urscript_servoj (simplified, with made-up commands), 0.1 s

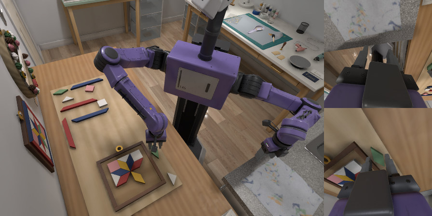R joints 118 30 53 117 84 71 27, 413 -92 57, 0 0 -100, -47 88 0, 40. L joints 139 104 61 133 -28 -144 122, 330 390 187, 0 0 -100, 53 -85 0, 55. Torso joints 750. Base. Camera 863 53 934, -61 -18 -77, -36 93 7
right: servoj([2.0582, 0.5260, 0.9246, 2.0386, 1.4706, 1.2415, 0.4748])
right: rq_move(146)
left: servoj([2.4321, 1.8126, 1.0563, 2.3154, -0.4833, -2.5169, 2.1245])
left: rq_move(105)
set_torso([0.750])
set_base([0.000, 0.000, 0.0000])

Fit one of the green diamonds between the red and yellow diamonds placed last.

right: servoj([2.0230, 0.5096, 0.9107, 2.0236, 1.4474, 1.2114, 0.5066])
left: servoj([2.4325, 1.8119, 1.0553, 2.3144, -0.4842, -2.5159, 2.1235])
set_base([0.000, 0.000, 0.0004])
